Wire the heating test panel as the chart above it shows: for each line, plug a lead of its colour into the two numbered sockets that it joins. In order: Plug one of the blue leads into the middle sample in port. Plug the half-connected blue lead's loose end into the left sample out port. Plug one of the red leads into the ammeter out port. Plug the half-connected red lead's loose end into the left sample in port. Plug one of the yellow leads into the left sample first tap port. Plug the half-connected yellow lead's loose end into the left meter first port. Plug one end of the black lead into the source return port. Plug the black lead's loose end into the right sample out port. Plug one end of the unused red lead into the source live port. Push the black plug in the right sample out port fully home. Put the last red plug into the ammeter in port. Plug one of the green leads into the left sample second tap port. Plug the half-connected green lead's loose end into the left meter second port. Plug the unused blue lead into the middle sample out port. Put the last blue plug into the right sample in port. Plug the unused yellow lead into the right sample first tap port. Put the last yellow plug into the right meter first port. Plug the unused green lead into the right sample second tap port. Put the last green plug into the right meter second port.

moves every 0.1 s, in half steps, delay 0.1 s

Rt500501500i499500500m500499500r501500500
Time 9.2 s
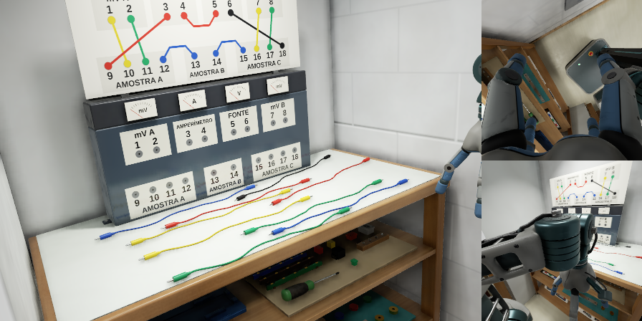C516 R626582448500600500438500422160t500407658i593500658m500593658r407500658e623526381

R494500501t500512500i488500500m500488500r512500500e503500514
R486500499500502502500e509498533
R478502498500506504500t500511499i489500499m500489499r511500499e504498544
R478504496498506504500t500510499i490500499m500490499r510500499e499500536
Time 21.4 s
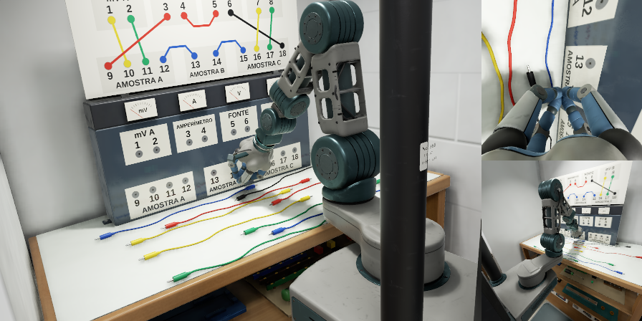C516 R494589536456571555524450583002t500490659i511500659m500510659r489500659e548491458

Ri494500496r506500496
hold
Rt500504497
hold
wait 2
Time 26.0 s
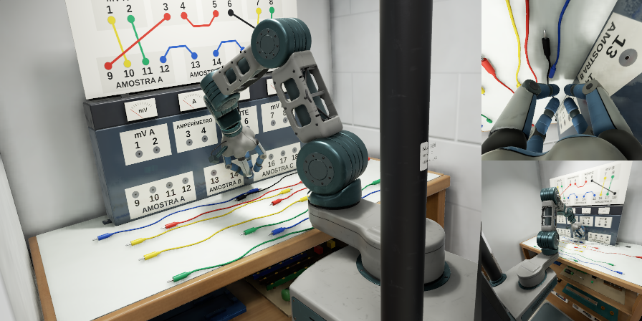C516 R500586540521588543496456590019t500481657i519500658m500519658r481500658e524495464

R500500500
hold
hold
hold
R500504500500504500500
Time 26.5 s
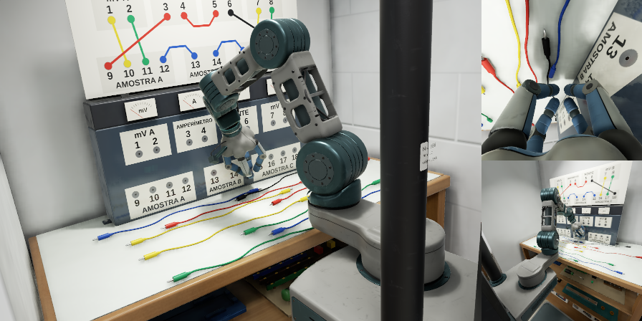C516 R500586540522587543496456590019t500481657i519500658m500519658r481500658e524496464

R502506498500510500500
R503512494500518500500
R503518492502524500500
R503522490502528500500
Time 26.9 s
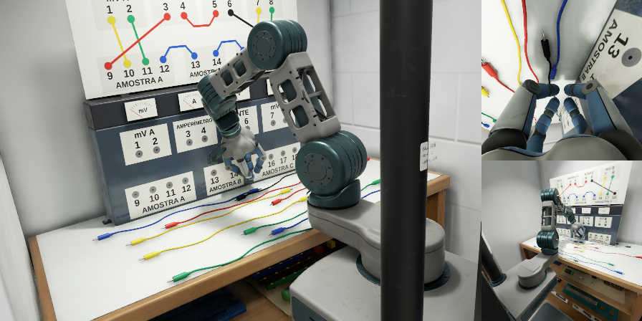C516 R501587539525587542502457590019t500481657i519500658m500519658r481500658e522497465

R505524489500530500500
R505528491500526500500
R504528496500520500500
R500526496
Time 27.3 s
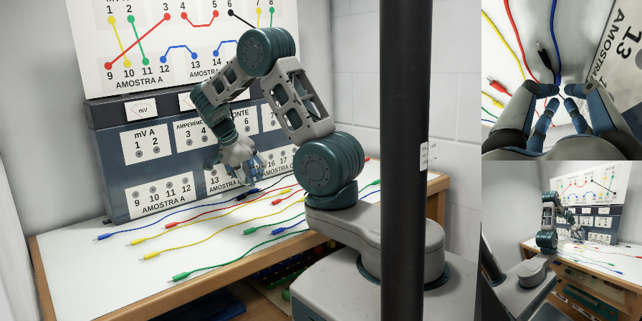C516 R502592537533587536521456587019t500481657i519500658m500519658r481500658e516500467

R500520498500504500500
R500514500
R500508502t500505500i494500500m500495500r505500500
R500504502
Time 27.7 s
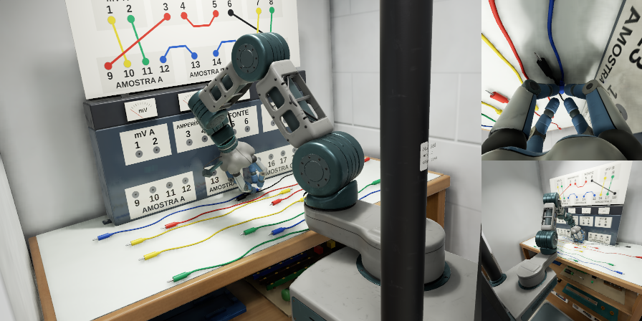C516 R502597536535587534525456586019t500481657i519500658m500519658r481500658e513502469

R500504500t500505500i494500500m500495500r505500500
R500504500t500501499i498500499m500498499r502500499
R500506500t500510495i485500492m500485492r515500492
Rt500518489i473500482m500473483r527500483
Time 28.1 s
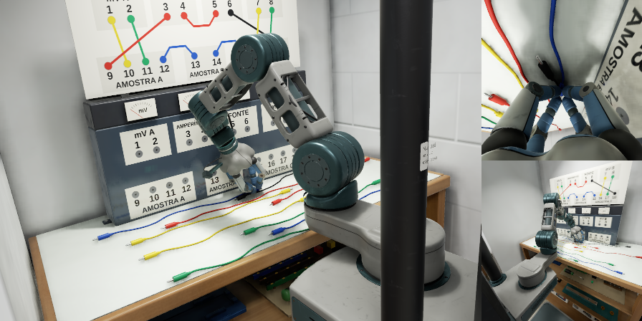C516 R502598537535587534525456586009t500486657i514500658m500514658r486500658e513502469

R502506500t500523486i465500475m500468477r532500477
Rt500523485i465500474m500470477
R502508502
Rr529500478
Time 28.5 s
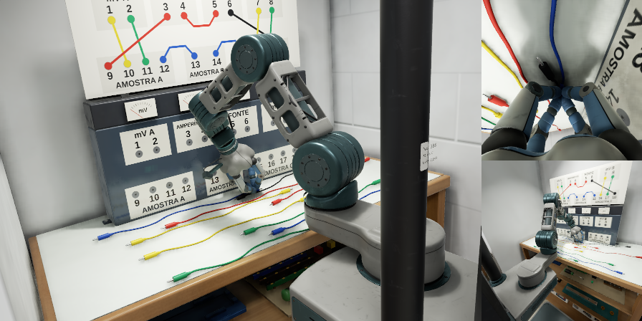C516 R502598537535587535525456586003t500487657i513500657m500508655r491500655e513502469

hold
hold
hold
R502506500
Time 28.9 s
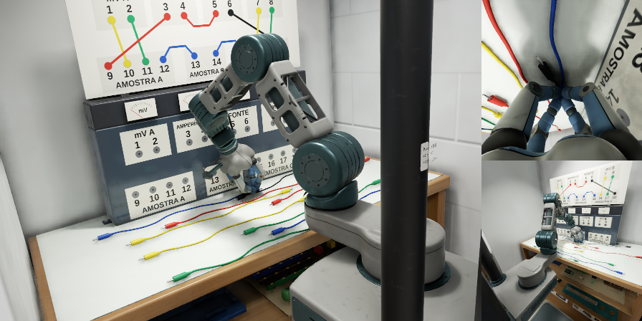C516 R502598537535587535525456586002t500487656i512500657m500508655r491500655e513502469

R502504500
R502500500
R502490500
R502476500
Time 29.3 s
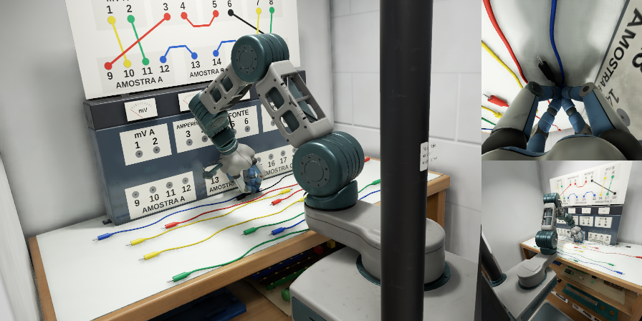C516 R502598537535587534525456586003t500487656i512500657m500508655r491500655e513502469

R500466498500498500500
R496462496500494500500
R493464495498486500500
R493468493498478498500
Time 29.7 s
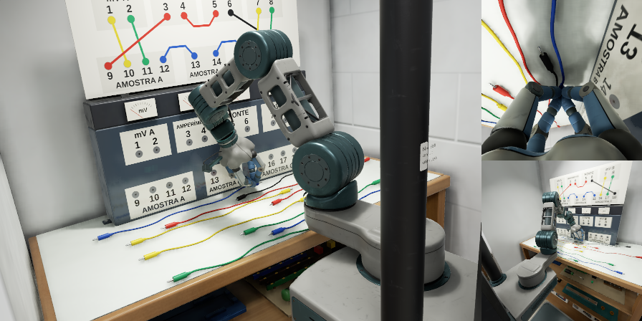C516 R502592536534587535523456587003t500487656i513500657m500508655r491500655e515500467

R493476489498472498500
R491484487496468498500
R489490485496464498500
R489492485498462498500
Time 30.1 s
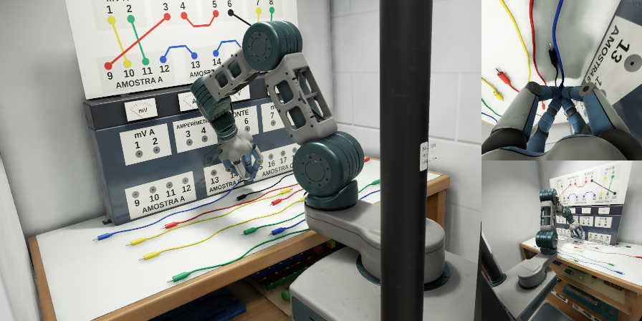C516 R500587534527588539505458590003t500487656i513500657m500508655r491500655e521496462

R489492485498462498500
R489492485496464498500
R489492485496462496500
R489492485498462496500
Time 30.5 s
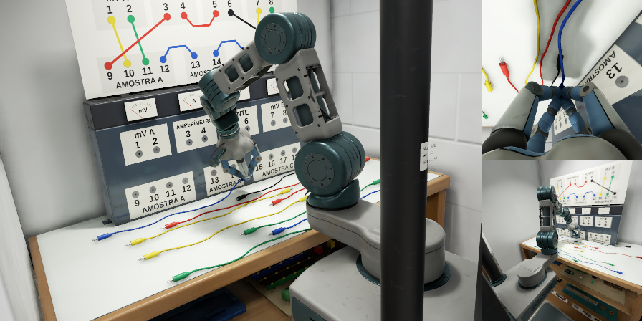C516 R497585531517588544479460589003t500487656i513500657m500508655r491500655e527493458

R489492485498462498500
R489492487498462498500
R491492487498462496500
R491492487498464496500
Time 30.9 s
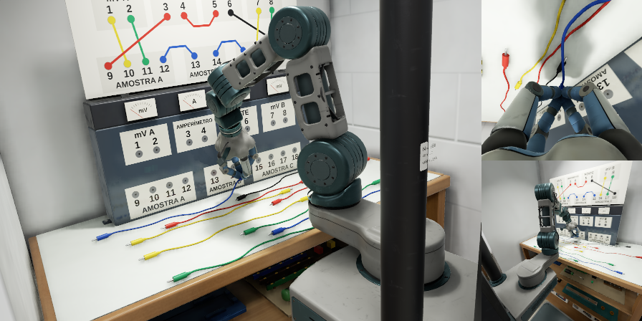C516 R494583528506589546454462580003t500486656i513500657m500508655r491500655e534491455

R489490487498464498500
R489492485498462498500
R489492485498462496500
R489492487500462496500
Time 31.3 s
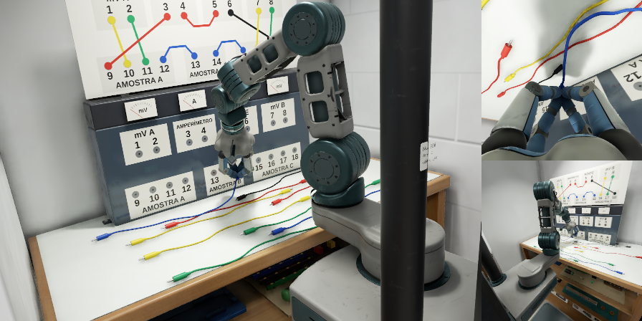C516 R491581525495589545432464564003t500486656i513500657m500508655r491500655e540490452

R489492487500462496500
R489492487500462496500
R487492487500464498500
R487494489500464498500
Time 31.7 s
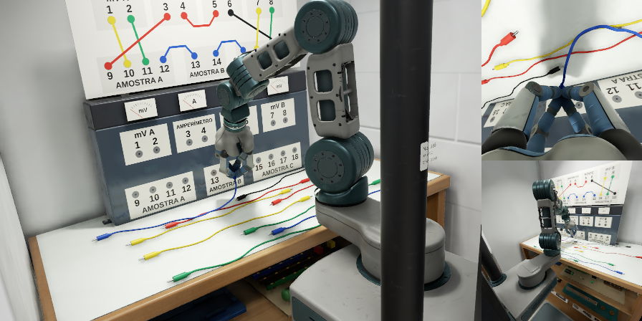C516 R489580522486589542416467542003t500486656i513500657m500508655r491500655e546490451

R486498497500468498500
R481502508500474498500
R480506518500482498500
R482508522500490498500
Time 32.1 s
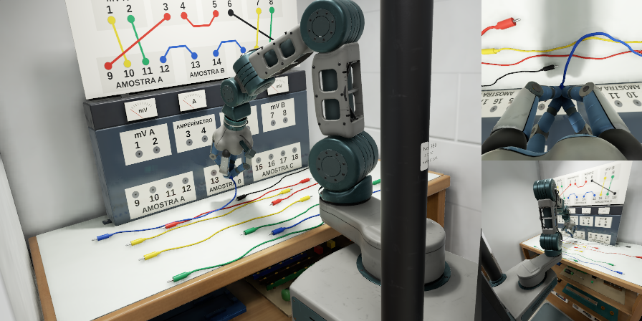C516 R485579521478590538408468522003t500486656i513500657m500508655r491500655e548490453

R484508522500494500500
R488506517
R493504513
hold
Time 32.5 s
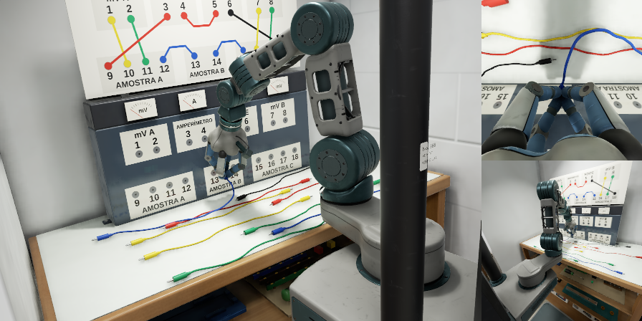C516 R481581525477590537406469516003t500486656i513500657m500508655r491500655e544491457

hold
hold
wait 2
R496498504
R493498511
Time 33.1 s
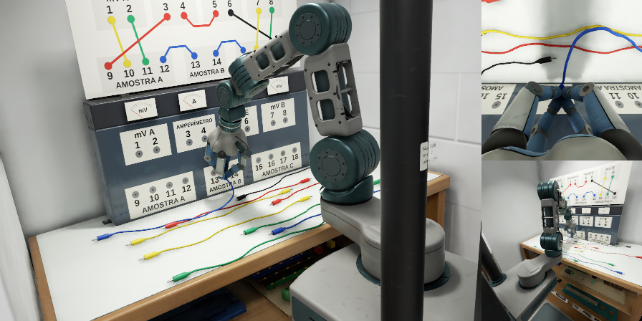C516 R481581526476590537407469516003t500486656i513500657m500508655r491500655e543491457

R488500519500498500500
R484500524
R486498521500498500500
R488498517
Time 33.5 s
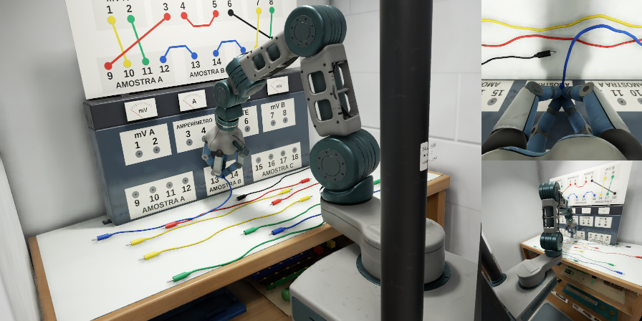C516 R479581530476590537406469516003t500486656i513500657m500508655r491500655e541492460

R491498515
R493500513
R495500509
hold
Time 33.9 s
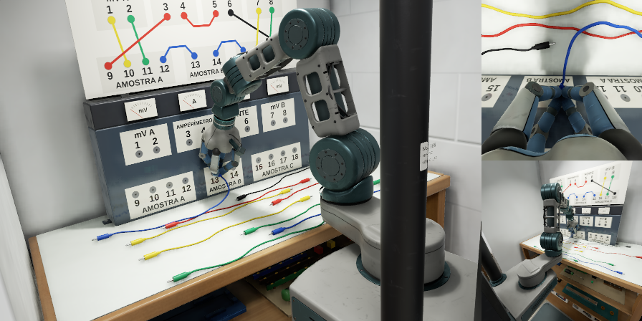C516 R476581533476590536406469515003t500486656i513500657m500508655r491500655e538492462

R498498504
hold
hold
R499500506507500505500
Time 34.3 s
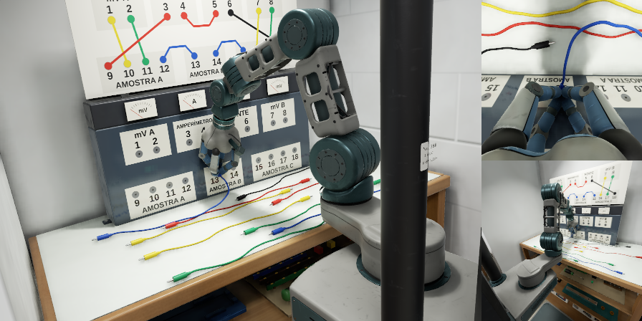C516 R476581533476590536406469515003t500486656i513500657m500508655r491500655e538493463

R497500508513500509500
R497498510515500509500
R495498511515500509500
R493496515
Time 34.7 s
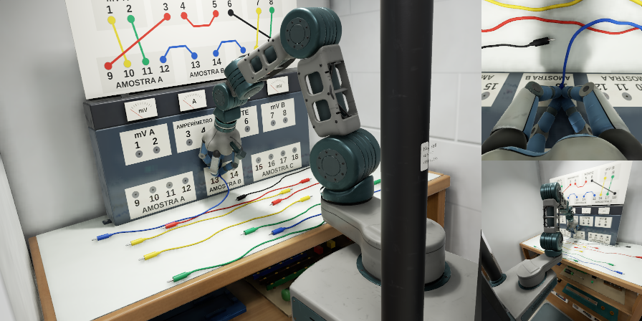C516 R476581534472587542407464513003t500487656i513500657m500508655r491500655e539492461

R490496519
R488496521
R490498519
hold
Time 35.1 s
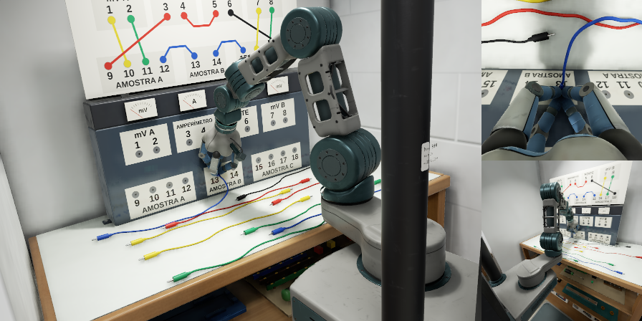C516 R475581535471585544408462512003t500487656i513500657m500508655r491500655e539492461

hold
R495498511
R498498504
R502498500
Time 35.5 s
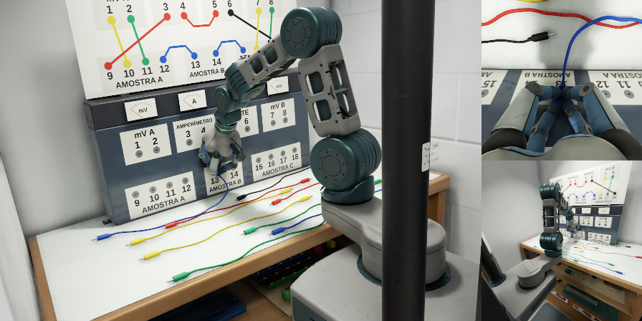C516 R475581535471584545408462512003t500487656i513500657m500508655r491500655e539492461

R504498498502500502500
R504498498
R502498496
hold
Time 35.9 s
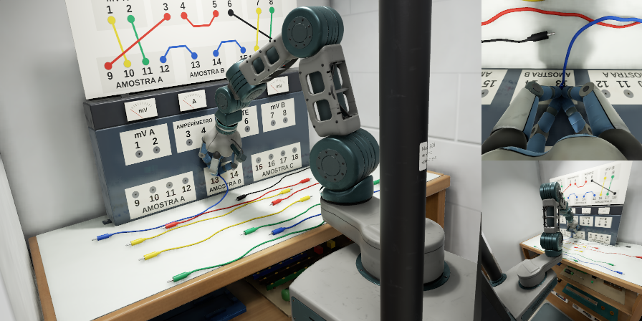C516 R475581535470584546409461511003t500487656i513500657m500508655r491500655e540492461

hold
Rt500521488i468500478m500474481r526500481
Rt500511493i482500488m500487491r513500491
Rt500499499i500500498m500504500r496500500
Rt500495501i506500500m500510502r490500502
Rt500494502i507500501
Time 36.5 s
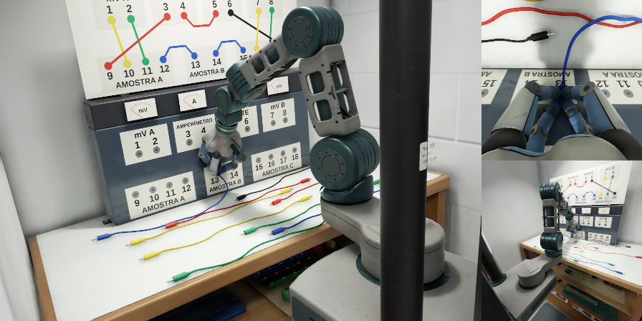C516 R475581535470584546409461511007t500485656i514500657m500511655r489500655e540492460

Rt500494502i507500501
Rt500497501i503500501m500505502r495500502
Rt500500499r495500502
Rt500501499i499500500m500505502r494500502
Rm500505502r494500503
R500500504m500505502r494500503
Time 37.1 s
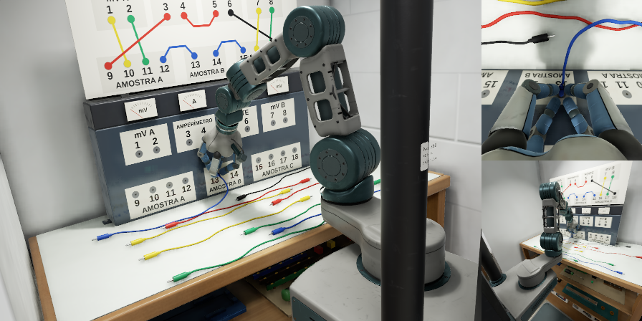C516 R476581534470584546409461511018t500481657i519500658m500517657r483500656e541492460

R500496504m500506502r493500503
R502492500r493500503
R505482493500498500500m500505502
R509470485500494498500
R516458474500486498500m500500501
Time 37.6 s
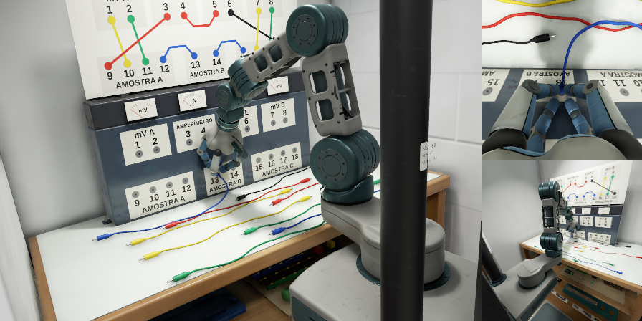C516 R477578533470584545408461510022t500481657i519500657m500522658r478500659e542491459

R521446464500480498500m500497499r502500499e557494470
R514442457500472496500r504500498
R501448450502466496500
R479464446502464496500
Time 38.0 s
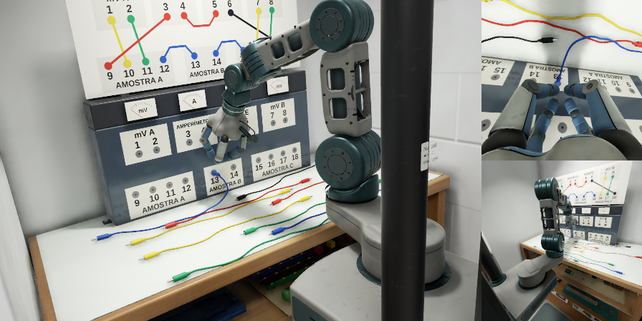C516 R480567525464584540407463495020t500481657i519500657m500520658r479500658e553490453

R459480444500462496500
R440496443499460494500
R426510441501460494500
R418516441504462496500
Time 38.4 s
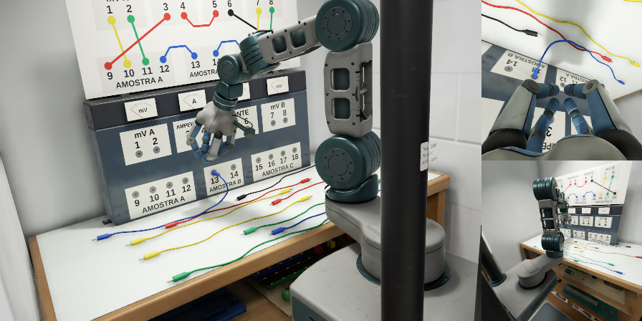C516 R470563512457585530411467468020t500481657i519500657m500520658r480500657e555490451

R416516442504462498500
R416516444502462498500
R418518441502462498500
R418518443504462498500
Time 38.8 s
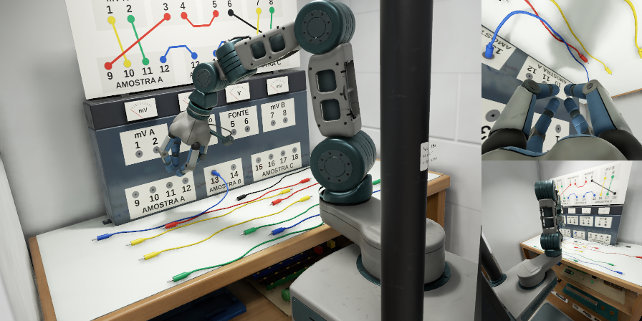C516 R452567499453586519423470444020t500481657i519500657m500520658r480500657e545490453

R418516443504462498500
R416516444504462498500
R417518448504462500500
R415522456504462500500
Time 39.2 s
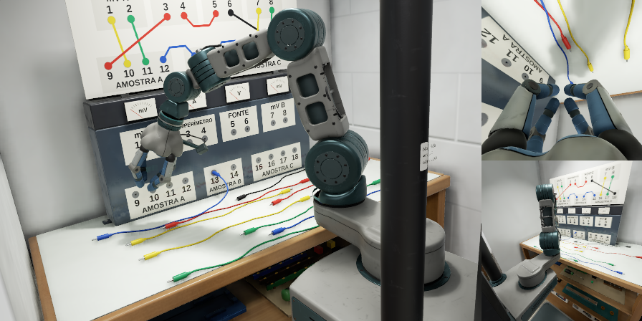C516 R434571486451587508441474423020t500481657i519500657m500520658r480500657e532492456

R415528468504462500500
R414534482504464502500
R419540494504468502500
R432540502504474502500
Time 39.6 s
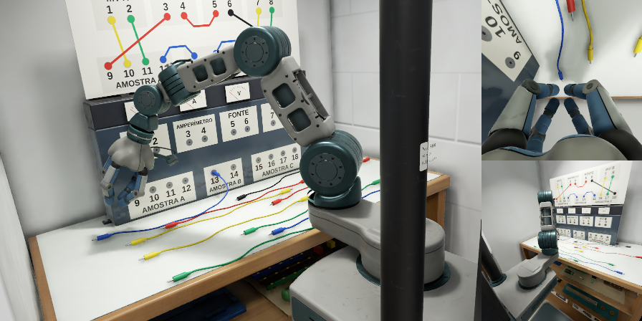C516 R416578480451587497464477410020t500481657i519500657m500520658r480500657e515498459

R446536505502480502500
R462528506502488502500
R478520502500494502500
R490510499500498502500
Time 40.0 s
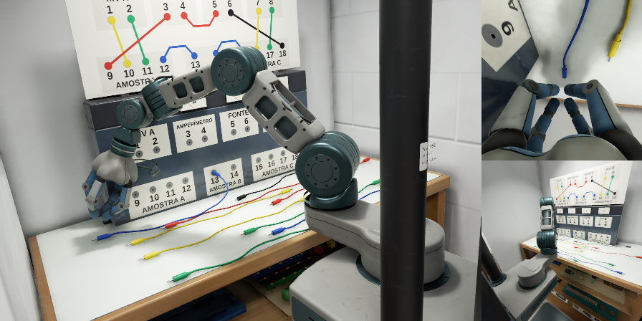C516 R405585480452587492477478405020t500481657i519500657m500520658r480500657e502507463

hold
hold
R500500498
hold
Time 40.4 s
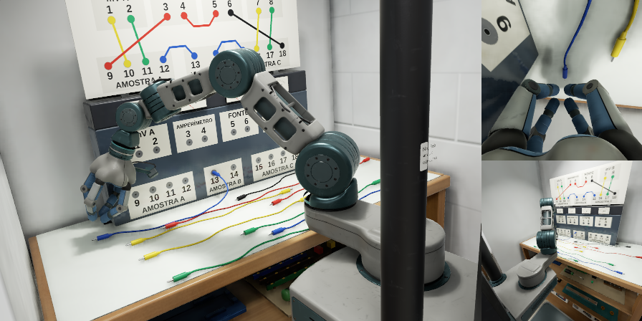C516 R405586480451587492477478405020t500481657i519500657m500520658r480500657e501508463

hold
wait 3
R500498502
R500498504
hold
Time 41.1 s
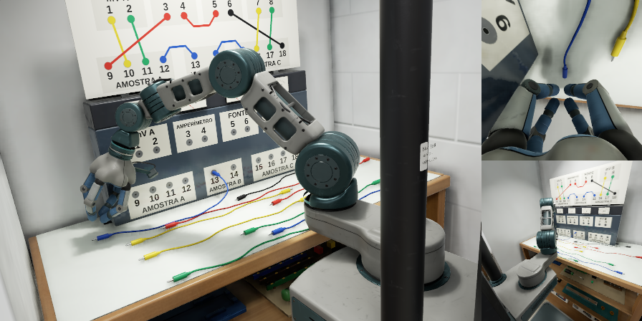C516 R404586480451587492477478405020t500481657i519500657m500520658r480500657e501508463

hold
hold
R500508498
R500520498
R500534500500500498500
